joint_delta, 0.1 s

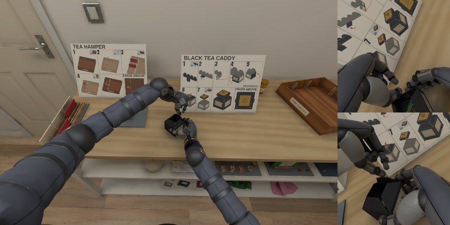R joints 11 5 -38 90 -31 -36 118, 587 29 45, 53 71 -45, 80 -60 0, 67, tips 16 6 124, 21 88 126, 4 88 125, -12 88 121, -28 86 109. L joints 54 17 -56 74 52 -60 7, 635 16 90, -5 -7 -100, -79 62 -1, 0, tips 15 -36 124, 16 -58 125, 6 -43 74, -10 -40 66, -21 -39 60. Torso joints 731. Camera 128 10 641, 67 9 -74, 13 -99 0

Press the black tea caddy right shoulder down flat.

R500500500500501500500485t500512500i500496500m499496500r500498500 L491512501519498497506502t500501501i499499500m500500500r500500500l500500500
